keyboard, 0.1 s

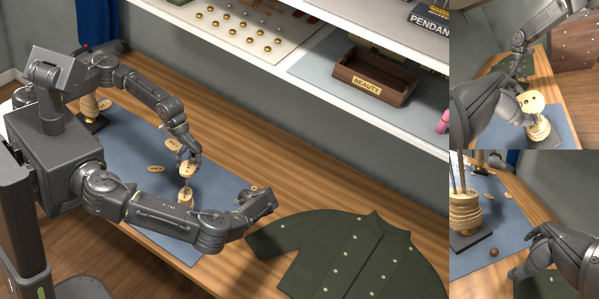R 211 1422 1173, -24 97 -1, -2 0 100, 45, tips 13 0 105, 13 78 106, 6 36 62, -8 34 55, -18 33 50. L 25 1286 1221, -11 91 -40, -97 -1 24, 30, tips 13 -10 105, 12 -67 105, 5 -38 53, -8 -36 47, -18 -35 43. Base. Camera 1596, 8 70 71, 99 -11 0

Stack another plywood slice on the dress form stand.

R> x1 L> f2 x15
